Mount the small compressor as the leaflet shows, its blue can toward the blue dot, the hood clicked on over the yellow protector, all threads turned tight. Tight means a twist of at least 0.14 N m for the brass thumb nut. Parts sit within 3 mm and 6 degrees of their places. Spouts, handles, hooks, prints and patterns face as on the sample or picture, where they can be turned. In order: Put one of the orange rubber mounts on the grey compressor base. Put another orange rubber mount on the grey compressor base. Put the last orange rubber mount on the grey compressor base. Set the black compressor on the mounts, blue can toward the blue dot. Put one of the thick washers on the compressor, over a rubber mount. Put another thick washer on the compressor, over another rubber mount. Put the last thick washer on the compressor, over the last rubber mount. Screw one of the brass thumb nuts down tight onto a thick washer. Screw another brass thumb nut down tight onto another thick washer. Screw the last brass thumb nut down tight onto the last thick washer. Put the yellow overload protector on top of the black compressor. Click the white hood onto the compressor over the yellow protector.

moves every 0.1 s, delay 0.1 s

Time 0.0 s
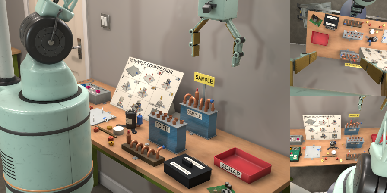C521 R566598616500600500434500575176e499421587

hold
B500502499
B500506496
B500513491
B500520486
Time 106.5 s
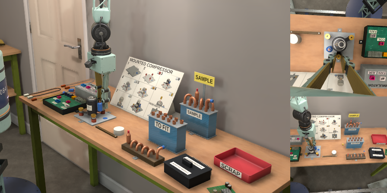C521 R452670689499600500441499581020e449467689

hold
hold
R501500500500501499510
R501500500500501499506
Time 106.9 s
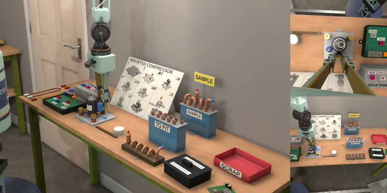C521 R452670689499600500442499581020e449467689

hold
R501500500
R500500500500498500500
R500500500500485500500
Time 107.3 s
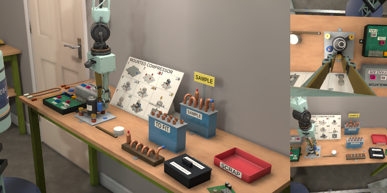C521 R452670689500600500441500581027e449467689

R500500500500473500500
R502500498500478500500
R505500498500491500500
R508500503
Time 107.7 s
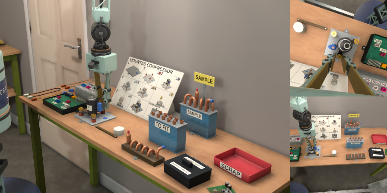C521 R452670689499600500421499562027e449467688

R510500508
R507500511
R499500508
R489500497
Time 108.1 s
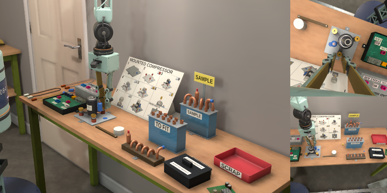C521 R454670692499600500422499562027e449467691

R484499485
R491500482
R502500488
R509501499
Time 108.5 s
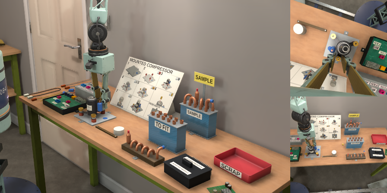C521 R451670687500600501422500562027e449467686

R509500506499499501500
R507500507499492500500
R503500506500484498500
R501500503501475498500
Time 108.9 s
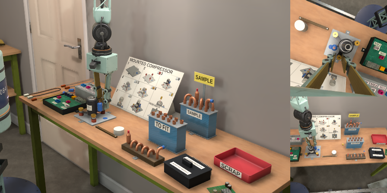C521 R452670689498600500415499552027e449467689

R500500502501471499500
R500500500500480500500
hold
hold
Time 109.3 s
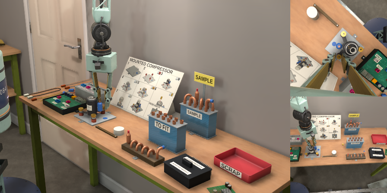C521 R452670689499600500404499526027e449467689

hold
R500500500500500500488
hold
hold
hold
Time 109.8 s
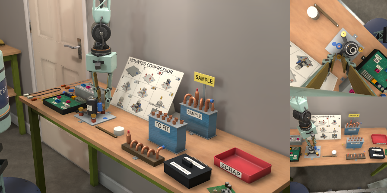C521 R452670689499600500404499526021e449467689

hold
hold
R501500500500508499493
R501500500500522499500
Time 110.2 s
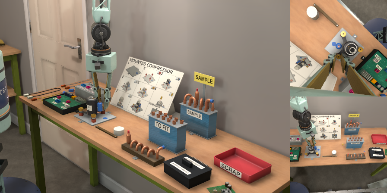C521 R452670689499600500404499527020e449467689

R501500500500533500500
R502500500499536500504
R501500500499531500500
R501499500500524499500
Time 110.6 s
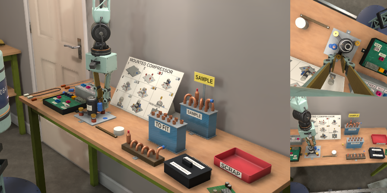C521 R452670689499600500423499564020e449467689

R501499500500516499500
R501499499500509500500
hold
hold
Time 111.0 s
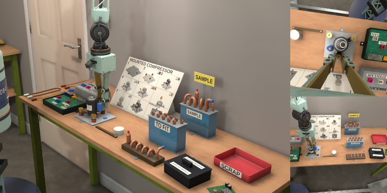C521 R452670689499600500435500576020e449467689

hold
hold
R501499500500506500500
R501499500500509500500
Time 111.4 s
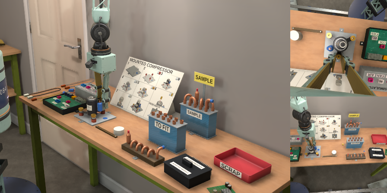C521 R452670689499600500436500577020e449467689

R501499499500508500500
hold
hold
R501499500500501499510
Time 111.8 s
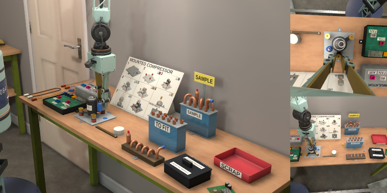C521 R452670689499600500441500581020e449467689

R501499500500501499508
hold
hold
R499499500
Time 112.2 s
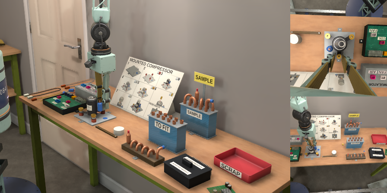C521 R452669689500600500442500582029e449467689

R500493499
R502486498500502500500
R508483492500506500500
R516486485500510501500
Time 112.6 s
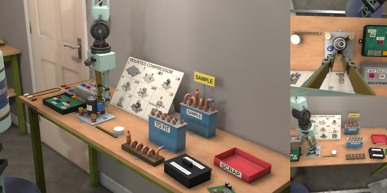C521 R453666689500600500444500583029e446462687

R523490477500515501500
R528493473500518500500
R530496471500519500500
R530498470499519500500
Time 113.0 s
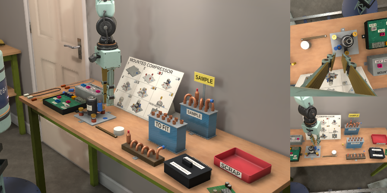C521 R463661679499600500464499593029e445461676

R530500470499519499500
R530501470499519499500
R531502470499519499500
R531504470499519499500
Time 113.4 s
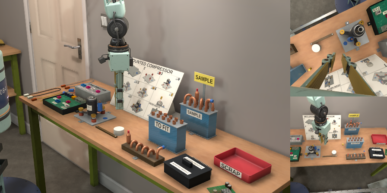C521 R477662665498600501495499600029e447463666

R530504470499519499500
R530504470499520498500
R530505471498520498500
R530505471498519499500
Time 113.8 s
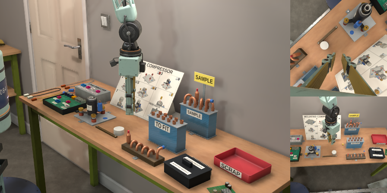C521 R488663654499600501520499598029e450468657

R530506472499518499500
R528507472499518498500
R524508476499515498500
R519507481499512499500
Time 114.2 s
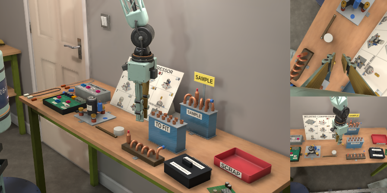C521 R501666641499600501547500588029e453475649

R514507488499508499500
R508505493499505498500
R503503496
R500501499499501499500
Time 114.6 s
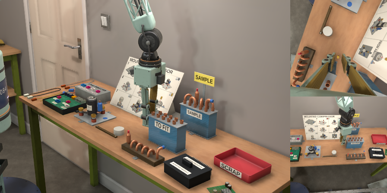C521 R506668637499600501555500584029e455478646

R500501500
hold
R500500500
hold
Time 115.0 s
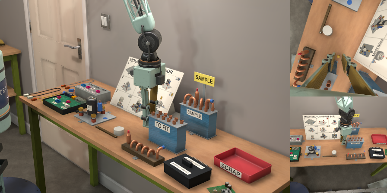C521 R506668637500600500555500583029e455478647

R500503500500500500497
R501508500
R501513501
R500515501
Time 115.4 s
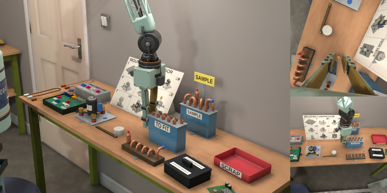C521 R506670637500600500555500583026e456480647

R500514500
R500511500
R500506500
hold
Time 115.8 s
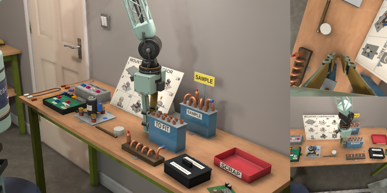C521 R506676638499600500555500583026e459484646

hold
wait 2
R500500500500500500485
hold
hold
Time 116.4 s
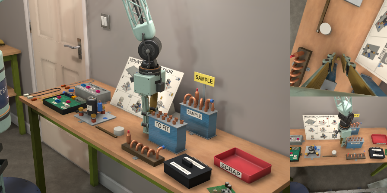C521 R506676638500600500555500583024e458484646

hold
hold
hold
R499497500
R498491502
